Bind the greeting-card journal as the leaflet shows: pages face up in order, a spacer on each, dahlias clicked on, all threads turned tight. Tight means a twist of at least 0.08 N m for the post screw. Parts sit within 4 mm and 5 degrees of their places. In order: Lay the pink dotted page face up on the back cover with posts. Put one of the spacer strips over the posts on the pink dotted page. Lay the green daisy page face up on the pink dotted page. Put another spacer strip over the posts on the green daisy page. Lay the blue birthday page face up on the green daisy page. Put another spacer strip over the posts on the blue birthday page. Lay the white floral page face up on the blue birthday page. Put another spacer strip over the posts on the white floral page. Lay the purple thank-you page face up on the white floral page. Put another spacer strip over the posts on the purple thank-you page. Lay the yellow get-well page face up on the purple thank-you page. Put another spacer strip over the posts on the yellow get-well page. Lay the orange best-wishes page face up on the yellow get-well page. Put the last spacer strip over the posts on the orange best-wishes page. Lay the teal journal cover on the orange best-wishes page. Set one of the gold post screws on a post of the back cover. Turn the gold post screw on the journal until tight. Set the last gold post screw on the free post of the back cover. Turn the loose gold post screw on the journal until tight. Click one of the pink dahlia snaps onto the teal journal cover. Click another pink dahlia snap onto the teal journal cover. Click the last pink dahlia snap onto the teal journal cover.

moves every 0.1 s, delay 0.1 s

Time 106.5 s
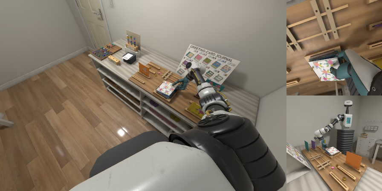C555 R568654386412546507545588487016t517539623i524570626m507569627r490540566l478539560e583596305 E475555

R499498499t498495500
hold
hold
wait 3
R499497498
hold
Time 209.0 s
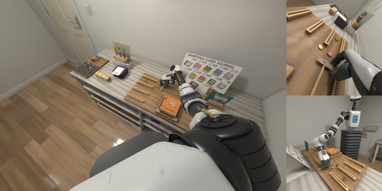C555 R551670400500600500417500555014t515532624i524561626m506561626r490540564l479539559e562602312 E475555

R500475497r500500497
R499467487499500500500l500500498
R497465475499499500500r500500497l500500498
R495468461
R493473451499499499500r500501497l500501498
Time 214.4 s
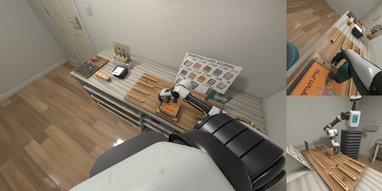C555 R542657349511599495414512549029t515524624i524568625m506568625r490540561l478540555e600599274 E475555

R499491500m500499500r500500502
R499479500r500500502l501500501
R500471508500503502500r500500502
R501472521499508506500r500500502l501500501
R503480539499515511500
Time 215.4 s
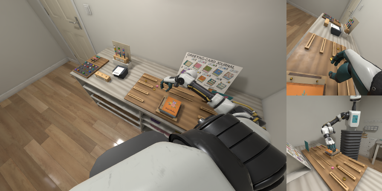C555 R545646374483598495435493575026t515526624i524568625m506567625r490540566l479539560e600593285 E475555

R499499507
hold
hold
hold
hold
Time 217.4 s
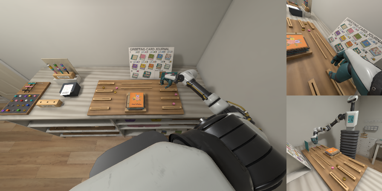C555 R545646380475597498442487581026t515526624i524568625m506567625r490540566l479539560e595596289 E475555

B497496449
B498497461
B498498473
B499499486
hold
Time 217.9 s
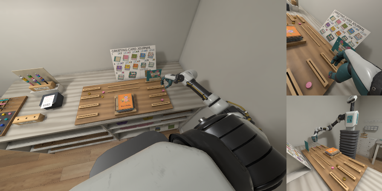C555 R545646380475597498442487581026t515526624i524568625m506567625r490540566l479539560e596596287 E475555

hold
hold
hold
hold
R500498501500501501500
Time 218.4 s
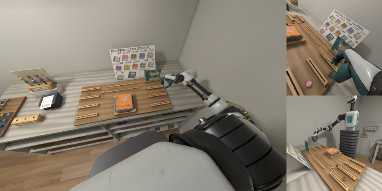C555 R545646380475597497442488581026t515526624i524568625m506567625r490540566l479539560e597596287 E475555

R501493510500504504500
R503488521500509508500
R505482534499515514500
R507479543499519518500
R508476551499521522500
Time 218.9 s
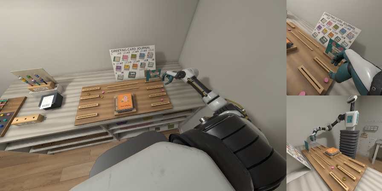C555 R547642390463593501456481588026t515526624i524568625m506567625r490540566l479539560e595596290 E475555

R507476554500522525500
R503482553500522525500
R499489548499520524500
R494498539499516520500
R491503528499512515500
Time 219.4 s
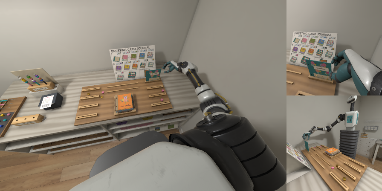C555 R548633415433572518497473596026t515526624i524568625m506567625r490540566l479539560e584599301 E475555

R492504515499507508500
hold
hold
hold
hold
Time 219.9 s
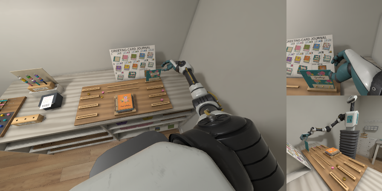C555 R546635421427565523508475596026t515526624i524568625m506567625r490540566l479539560e576600306 E475555

hold
hold
R499497497
hold
R500497497
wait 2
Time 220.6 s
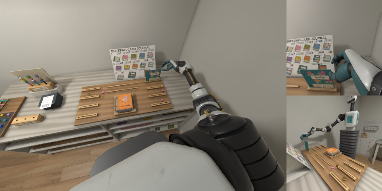C555 R546634420427565523507474596026t515526624i524568625m506567625r490540566l479539560e576600306 E475555

hold
R493504498t500502500i500499500
R487510497t501508498i499496499m500497499r500501499l500500499
R482515496499500501500t500502500i500499500m500499500r500501500l500499500
R482515496t500508498i499496499m500496499r500500499l500500499
R485513493t500499500i500500501m500500501r500500501l500500501
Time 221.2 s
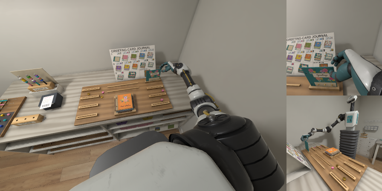C555 R542639420427564522508475597020t516530623i524565625m506566624r490541565l479539559e574602306 E475555

R488510491t500507498i500496499m500496499r500500498l500500498
R493507488t500499501i500501500m500500501r500500501l500500501
R494504488t500506499i500497499m500497499r500500498l500500498
Rt500497501i500500501m500500501r500500501l500500501
R498499495t500495502i500501501m500501501r500500501
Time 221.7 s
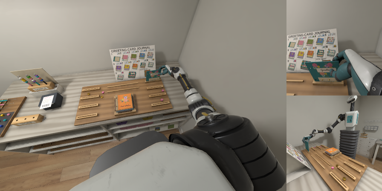C555 R537644416427564522508475597012t516536623i523563625m506563625r490540564l478539558e572606303 E475555

hold
R499498498i500501500m500501500
Rt500499500
Rt501514497
Rt503520494
Rt503519493
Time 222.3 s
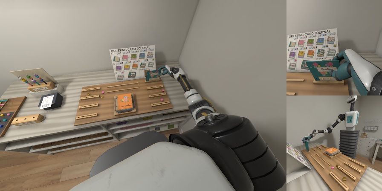C555 R537644416427564522508475597014t516536623i524565626m506565626r490540566l478539559e572606302 E475555

Rt503517493
Rt502513494
Rt502512495
Rt502513493
Rt501512493
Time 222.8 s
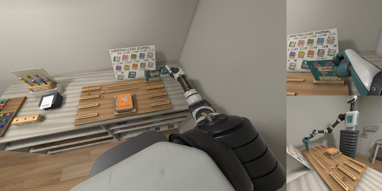C555 R537644416427564522508475597000t519555617i524567626m506567626r490540566l478539559e572606302 E475555

Ri500496499m500497499
Rt501510494m500496499
Rt501509495
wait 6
R499487499
R499477498499500500500
R500470494496500501500
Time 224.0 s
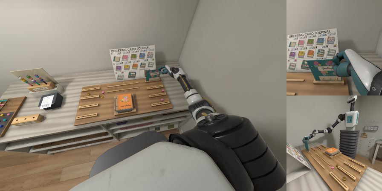C555 R537643416427564522508475597000t519557616i524569626m507568626r490540566l478539559e573606302 E475555

R501473488490499502500
R501480480482499504500
R500488473475500506500
R500495468470501506500
R500498466468502506500
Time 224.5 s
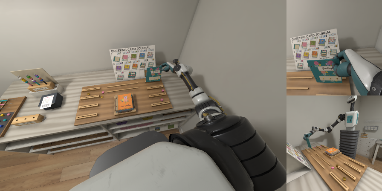C555 R537633409424564508508496600000t519558616i524569626m507568626r490540566l478539560e580603299 E475555

R500500464467503505500
R499502462467504504500
R499502462467505503500
R498502461467505502500
R498502462467506502500
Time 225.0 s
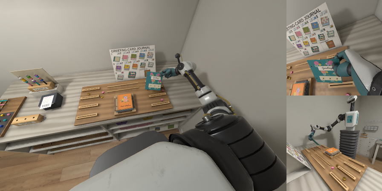C555 R537634391418554482513548587000t519558616i524569626m507568626r490540566l478539560e587599297 E475555

R499503462468506501500
R499503464470506500500
R499502469474505500500
R499500480483503500500
hold
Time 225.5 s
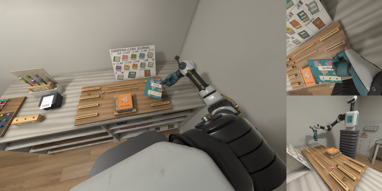C555 R536635374414540468519583552000t519558616i524569626m507568626r490540566l478539560e591596296 E475555

hold
hold
R498498499
hold
B500500503
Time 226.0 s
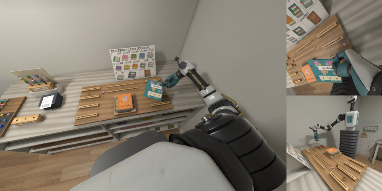C555 R536635372414537466519587546000t519558616i524569626m507568626r490540566l478539560e591596296 E475555

B500500513
B500499527
B500499542
B499499555
B499499564
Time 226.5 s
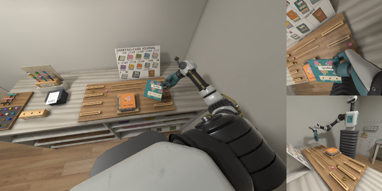C555 R536635372414537466519587546000t519558616i524569626m507568626r490540566l478539560e591596296 E475555

B500499572
B500499576
B499499575
B499499573
B500498569
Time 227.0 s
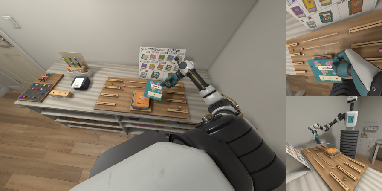C555 R536635372414537466519587546000t519558616i524569626m507568626r490540566l478539560e591596295 E475555

B500499560
B500499547
B500499534
B500499520
hold
